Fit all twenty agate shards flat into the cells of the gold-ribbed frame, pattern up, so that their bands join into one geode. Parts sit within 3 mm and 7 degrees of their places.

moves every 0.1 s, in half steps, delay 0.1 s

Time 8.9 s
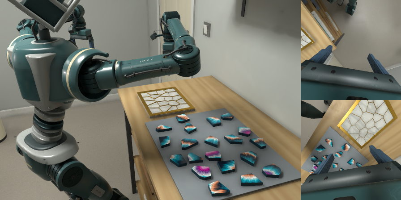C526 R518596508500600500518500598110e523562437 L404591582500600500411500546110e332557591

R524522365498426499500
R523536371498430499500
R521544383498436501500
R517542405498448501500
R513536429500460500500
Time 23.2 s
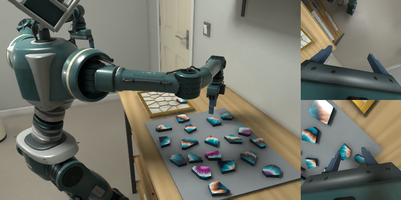C526 R566639492499600499552501586063e523577432 L404591582500600500411500546110e332557591

R578502388498588499500
R580506389500588500500
R580512389500586500500
R574516395498580499500
R563518409498570499500
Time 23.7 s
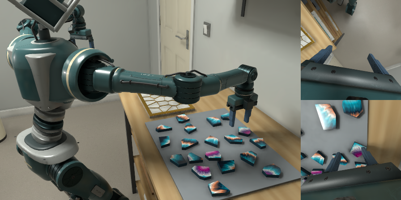C526 R586641463498600500597502524063e522578426 L404591582500600500411500546110e332557591

R549518427499556498500
R537514447499542498500
R524508470498526499500
R513504485500514500500
R506502494
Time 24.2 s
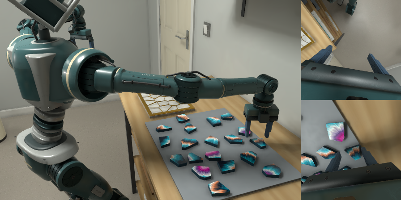C526 R594644450499600499599501490063e523579431 L404591582500600500411500546110e332557591

hold
hold
hold
hold
hold
R502510501500502500500
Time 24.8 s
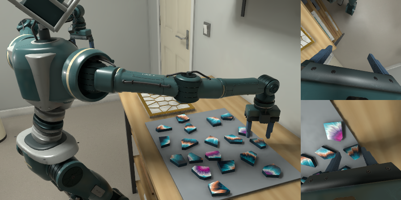C526 R594644449499600500599501489063e523580432 L404591582500600500411500546110e332557591

R501518502
R499522502
R500520500
R500514500
R499508502
